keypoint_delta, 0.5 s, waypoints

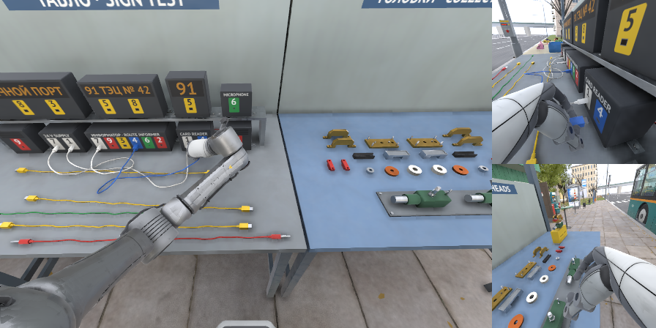R 636 388 312, 0 77 64, 100 0 0, 14, tips 16 29 122, 18 73 123, 7 47 80, -11 43 71. L -186 570 620, -7 83 56, 100 3 8, 4, tips 17 -35 122, 20 -62 124, 7 -48 68, -11 -47 60. Base. Head 0 46. Camera 1434, 0 72 69, 100 0 0

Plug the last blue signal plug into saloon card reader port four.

R500500500505500500496501499t500499499i500500500m500500500r500500500 L500509513496499499505500500t502484494i503516491m500499499r500500500 B500500500
